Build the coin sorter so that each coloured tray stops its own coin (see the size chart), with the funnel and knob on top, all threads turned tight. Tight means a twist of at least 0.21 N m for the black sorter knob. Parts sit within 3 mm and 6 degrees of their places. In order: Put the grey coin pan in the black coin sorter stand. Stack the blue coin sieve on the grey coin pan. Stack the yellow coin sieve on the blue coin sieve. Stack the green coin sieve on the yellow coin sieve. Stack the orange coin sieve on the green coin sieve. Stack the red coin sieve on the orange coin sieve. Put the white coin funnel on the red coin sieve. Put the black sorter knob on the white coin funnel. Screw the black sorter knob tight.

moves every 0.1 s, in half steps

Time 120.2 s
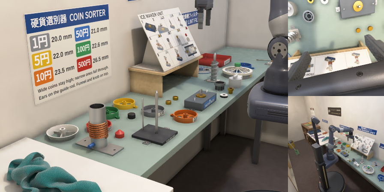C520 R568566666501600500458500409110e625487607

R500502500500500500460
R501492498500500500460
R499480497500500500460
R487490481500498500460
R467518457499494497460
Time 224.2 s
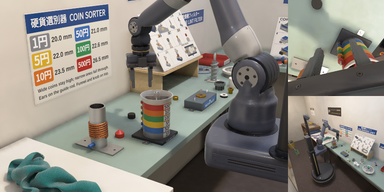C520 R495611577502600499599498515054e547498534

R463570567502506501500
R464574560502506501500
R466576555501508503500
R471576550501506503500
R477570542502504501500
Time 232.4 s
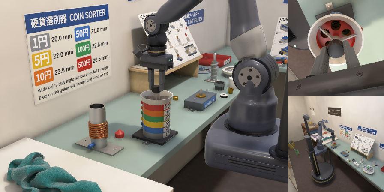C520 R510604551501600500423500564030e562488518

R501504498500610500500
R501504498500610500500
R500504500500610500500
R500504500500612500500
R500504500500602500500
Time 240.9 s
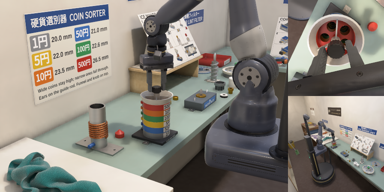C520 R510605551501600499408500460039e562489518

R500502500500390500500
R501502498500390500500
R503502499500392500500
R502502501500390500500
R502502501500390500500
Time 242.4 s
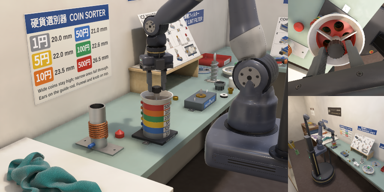C520 R510605551502600500592499539039e561489518

R500502500500400500500
R502502501500436500500
hold
hold
hold
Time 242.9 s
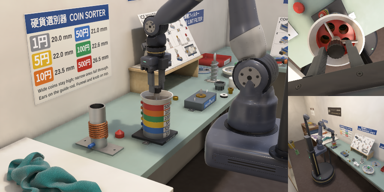C520 R510605551502600500571499571039e561489518

R500502500500546500461
R500502500500592500500
R500502500500606500500
R501502498500610500500
R501502498500608500500
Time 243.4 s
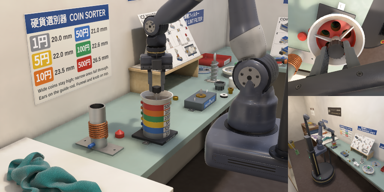C520 R510605551502600499600498493030e561489519

R501502498500610500500
R501502498502610501500
R501502498502610501500
R501502498500610500500
R500502500500610500500
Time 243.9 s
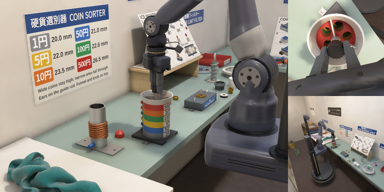C520 R510605551501600499544499410030e561489518

R500502500500608500500
R500502500500610500500
R500502500500608500500
R500502500500610500500
R500502500501610498500
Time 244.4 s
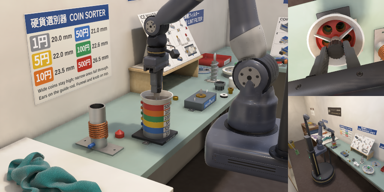C520 R510605551501600499444500417030e561489518

R500502500501610498500
R500502500500608500500
R500502500502610501500
R500502500503610499500
R500502500501608498500
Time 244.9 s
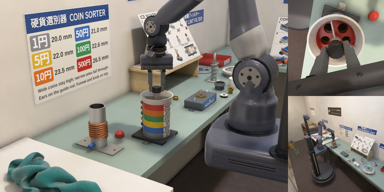C520 R510605551501600500400501496030e561489518

R500502500501608498500
R500502500501610498500
R500502500501610498500
R502502501500610500500
R502502501500608500500
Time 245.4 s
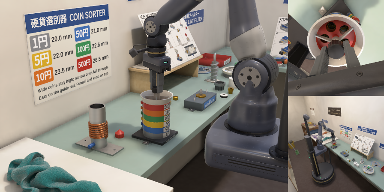C520 R510605551501600500446501584030e561489518

R502502501500608500500
R501502498500608500500
R501502498500602500500
R501500498500564500500
hold
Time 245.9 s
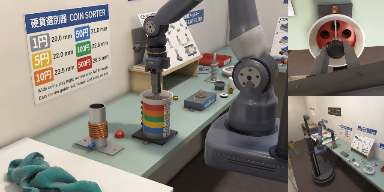C520 R510605551501600500531500595030e561489518

hold
R502500501500500500500
R502500501500492500510
R501500498500454500508
R501500498500412500500
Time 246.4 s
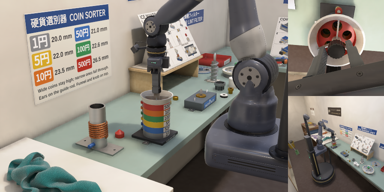C520 R510605550501600500509500600038e561489518

R502502501500394500500
R502504501500392500500
R502502501500390500500
R500502500498392499500
R500502500498392499500
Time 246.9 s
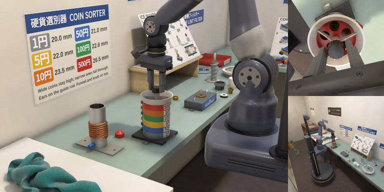C520 R510605551501600500419501559038e561489518

R502502501500392500500
R502502501499390502500
R502502501500390500500
R500502500500390500500
R500502500500392500500
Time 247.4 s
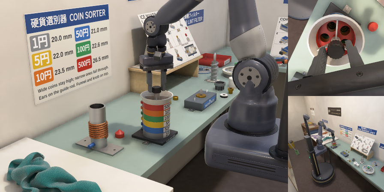C520 R510605551501600500409501459038e561489518

R502502501500392500500
R502502501498390499500
R500500500498392499500
R500502500500392500500
R503502499499392502500
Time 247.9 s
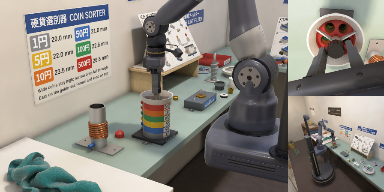C520 R510605551501600500489500401038e561489518

R503502499500392500500
R500502500500390500500
R500502500500390500500
R502502501500392500500
R502500501500392500500
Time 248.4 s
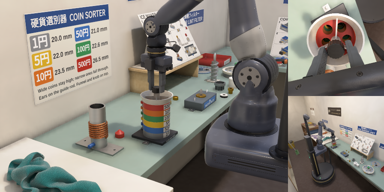C520 R510605551501600500580499440038e561489518

R500502500498392499500
R500502500498390499500
R502502501499392502500
R502500501499390502500
R502502501500392500500
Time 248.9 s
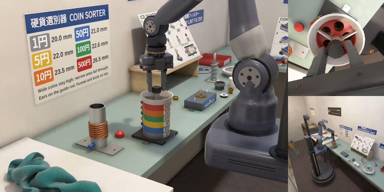C520 R510605551501600499592499539038e561489518

R500502500500398500500
R500502500500436500500
hold
hold
hold
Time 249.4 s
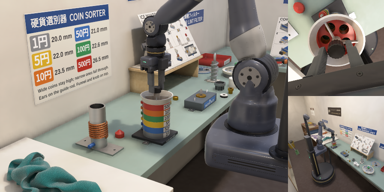C520 R510605551502600500571499571038e561489518

R502502501500546500461
R502502501500592500500
R502502501500608500500
R501502498500608500500
R501502498502610501500
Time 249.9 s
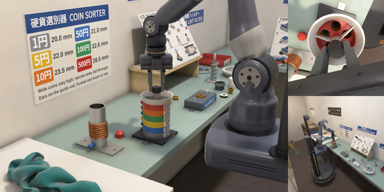C520 R510605551502600499600498503030e561489519

R501502498502610501500
R501502498500610500500
R500502500500610500500
R500502500500610500500
R500502500500610500500
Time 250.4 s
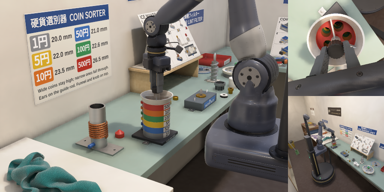C520 R510605551501600499553499415030e561489519

R500502500500610500500
R500502500501610498500
R500502500501608498500
R500502500503608499500
R500502500503610499500
